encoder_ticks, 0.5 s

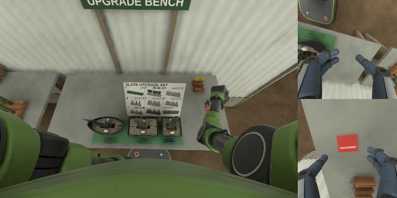R joints 27 14 64 -39 -62 -106, 493 -497 70, 0 0 -100, -6 100 0, 97, tips 0 -58 146, 12 56 147, -12 56 146. L joints 79 -24 136 -6 -72 -156, 147 502 269, 17 2 -99, -17 99 -1, 40, tips 0 29 146, 12 -28 146, -12 -28 147. Torso joints 811. Base. Camera 94 0 995, 43 1 -90, 2 -100 0
2352,2210,2779,1605,1341,840,97,0,-58,146,12,56,147,-12,56,146,2948,1773,3599,1976,1226,273,40,0,29,146,12,-28,146,-12,-28,147,811,0,0,2048

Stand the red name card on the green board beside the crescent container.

2353,2224,2715,1587,1380,877,97,0,-57,145,12,56,147,-12,57,146,2947,1773,3599,1975,1226,274,40,0,28,146,12,-29,146,-12,-29,147,811,0,0,2048
